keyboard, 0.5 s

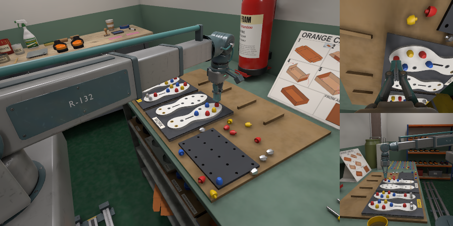R 140 448 776, -6 100 7, -75 0 -66, 0. Base. Camera 525, -7 54 84, 99 12 0

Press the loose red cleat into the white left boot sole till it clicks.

> f8 w1 k2 l2
